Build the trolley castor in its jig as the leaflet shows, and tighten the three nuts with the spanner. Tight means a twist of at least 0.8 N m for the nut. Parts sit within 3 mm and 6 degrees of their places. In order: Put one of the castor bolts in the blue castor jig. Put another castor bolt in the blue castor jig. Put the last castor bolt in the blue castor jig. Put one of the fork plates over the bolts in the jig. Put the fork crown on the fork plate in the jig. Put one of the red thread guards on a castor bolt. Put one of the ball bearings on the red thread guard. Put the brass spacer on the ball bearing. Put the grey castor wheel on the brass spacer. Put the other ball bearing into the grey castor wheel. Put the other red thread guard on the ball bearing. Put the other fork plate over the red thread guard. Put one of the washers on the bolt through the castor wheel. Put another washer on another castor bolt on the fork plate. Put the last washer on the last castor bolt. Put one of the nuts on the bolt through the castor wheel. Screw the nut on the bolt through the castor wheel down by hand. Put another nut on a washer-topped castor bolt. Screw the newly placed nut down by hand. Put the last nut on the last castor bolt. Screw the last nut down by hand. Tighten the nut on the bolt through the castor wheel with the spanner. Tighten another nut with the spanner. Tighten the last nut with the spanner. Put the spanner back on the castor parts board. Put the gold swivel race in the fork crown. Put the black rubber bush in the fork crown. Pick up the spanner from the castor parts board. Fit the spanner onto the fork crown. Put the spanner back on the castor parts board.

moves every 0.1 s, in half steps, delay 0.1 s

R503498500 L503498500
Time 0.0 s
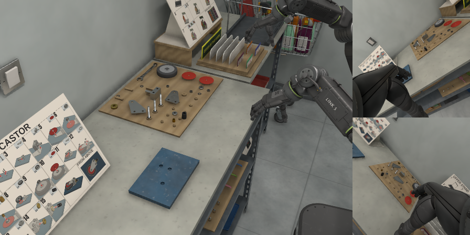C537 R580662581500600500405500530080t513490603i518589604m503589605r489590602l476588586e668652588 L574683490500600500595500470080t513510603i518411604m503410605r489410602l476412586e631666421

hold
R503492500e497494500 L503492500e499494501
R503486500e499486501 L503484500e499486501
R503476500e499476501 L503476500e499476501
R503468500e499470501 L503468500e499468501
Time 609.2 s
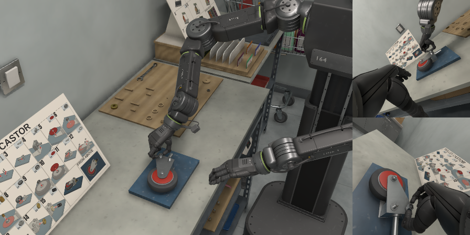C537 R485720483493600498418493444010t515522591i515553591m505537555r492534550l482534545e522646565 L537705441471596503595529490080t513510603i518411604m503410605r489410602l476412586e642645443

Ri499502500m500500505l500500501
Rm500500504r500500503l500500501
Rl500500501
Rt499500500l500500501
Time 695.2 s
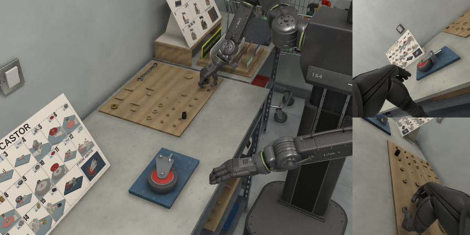C537 R534728603500600500406500467013t514521591i514557591m505536562r491534556l482533550e587620631 L537705441471596503595529490080t513510603i518411604m503410605r489410602l476412586e643649439

R503490500e493490495
R504482499e493480493
R504484499500500503500e495480494
R503490500e497490497
Re499498499
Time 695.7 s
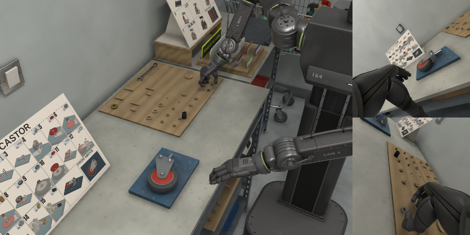C537 R534726603500600500406500467013t514521591i514557591m505536562r491534556l482533550e586617630 L537705441471596503595529490080t513510603i518411604m503410605r489410602l476412586e643649439

R503498500500500500500
hold
hold
hold
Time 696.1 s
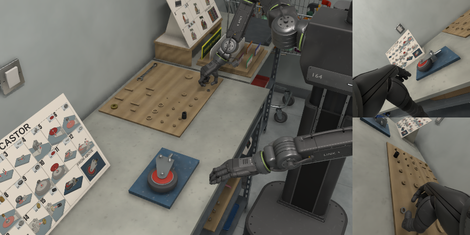C537 R534726603499600500406499467013t514521591i514557591m505536562r491534556l482533550e585616630 L537705441471596503595529490080t513510603i518411604m503410605r489410602l476412586e643649438

hold
hold
R503510500
R503520500
R503530500e477522504
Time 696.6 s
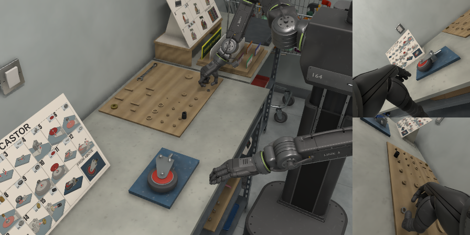C537 R534727603500600500406500467013t514521591i514557591m505536562r491534556l482533550e585617630 L537705441471596503595529490080t513510603i518411604m503410605r489410602l476412586e643649438

R503532500
R503528500
R503520500
hold
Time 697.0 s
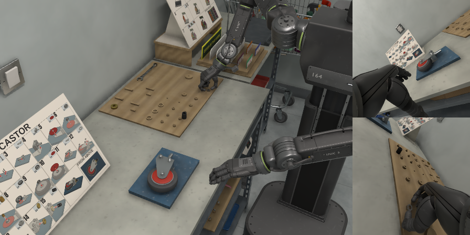C537 R534732602500600500406500467013t514521591i514557591m505536562r491534556l482533550e582621631 L537705441471596503595529490080t513510603i518411604m503410605r489410602l476412586e643649439

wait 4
Rt501500499
hold
hold
Ri500500501
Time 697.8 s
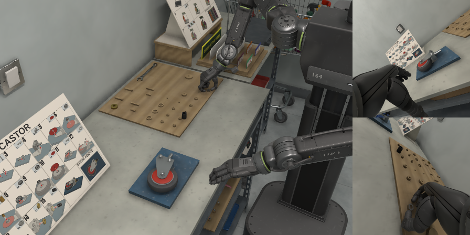C537 R534733603499600500406500467012t515522590i514557591m505536562r491534556l482533550e582622631 L537705441471596503595529490080t513510603i518411604m503410605r489410602l476412586e643649439

Rt499500501
R504502502
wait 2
Ri499500501
hold
R501502501 L501498501
Rt501503500i500498501
Rt501505500i501495501
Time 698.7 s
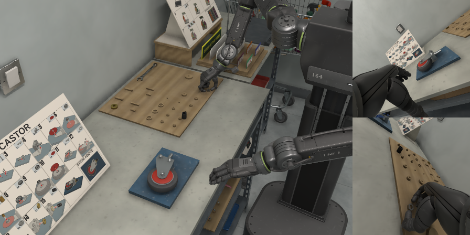C537 R534733603499600500406499467012t514522591i514557591m505536562r491534556l482533550e582622631 L537705441471596503595529490080t513510603i518411604m503410605r489410602l476412586e643649439

Ri501495500
R504500502i500495500
Ri500495500
Rt500501500
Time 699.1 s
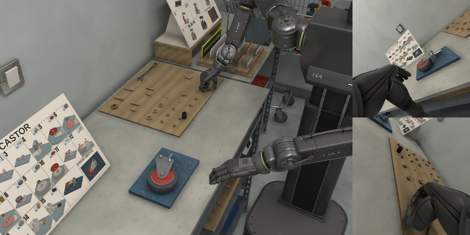C537 R534733603500600500406500467005t515527591i515552591m505536562r491534556l482533550e582622631 L537705441471596503595529490080t513510603i518411604m503410605r489410602l476412586e643649439

Ri500500501
Rt500500499i500499499m500500499r500500499
R503498500t500501499i500498499m500500497r500500497l501500498
R503496500t500502499i501496499
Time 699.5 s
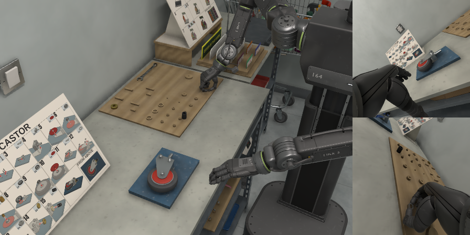C537 R535733603500600500406500467004t515526590i515550591m505536562r491534555l482533550e582622631 L537705441471596503595529490080t513510603i518411604m503410605r489410602l476412586e643649439

R501494499t500503499m500500497r500500497l501500498
R503490500m500500497l500500498
R501486501t500504499i500497499r500500498
R501488501m500500498r500501498l500501498
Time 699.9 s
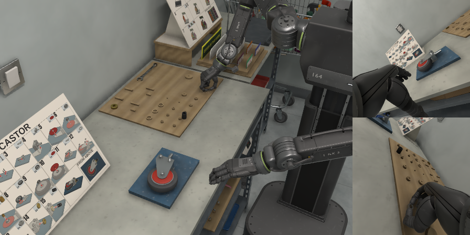C537 R535732603500600500406500467003t514527590i516549591m505536558r492533552l482533547e582622631 L537705441471596503595529490080t513510603i518411604m503410605r489410602l476412586e643649439

Rt501504499
hold
hold
R503492500
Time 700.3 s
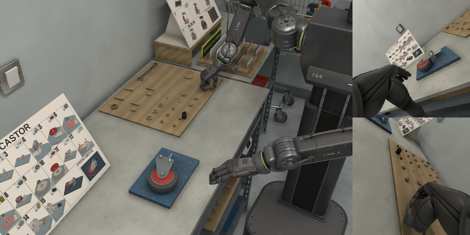C537 R534731603500600500406500467003t515527590i515549592m505536556r492534550l482534545e582620631 L537705441471596503595529490080t513510603i518411604m503410605r489410602l476412586e643649439

R503482500
R503472500
R501464499500498500500
R492462485
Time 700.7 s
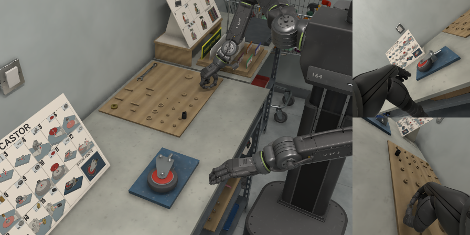C537 R534728603500600500406500467003t515527590i515549592m505536556r492534550l482534545e583618630 L537705441471596503595529490080t513510603i518411604m503410605r489410602l476412586e643649439

R482466468500496500500
R471474449
R463480434500496500500
R458486422499496501500e403480460
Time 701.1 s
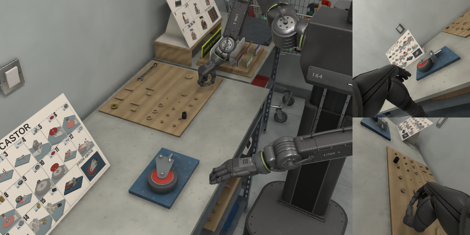C537 R530722596500600501406500465003t515527590i515549592m505536556r492534550l482534545e578612627 L537705441471596503595529490080t513510603i518411604m503410605r489410602l476412586e643649439

R456490414499494501500
R452492403499494501500
R447492398500494500500
R443494393500494500500
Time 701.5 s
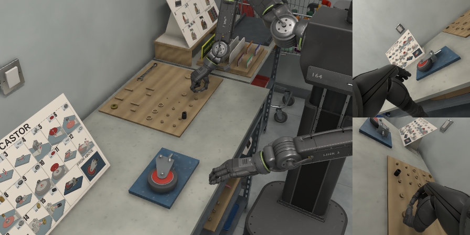C537 R522720581500600500408500462003t515527590i515549592m505536556r492534550l482534545e561609619 L537705441471596503595529490080t513510603i518411604m503410605r489410602l476412586e643649439

R442494389500492500500
R443492387499492501500
R443490387499494501500
R445490389499494501500
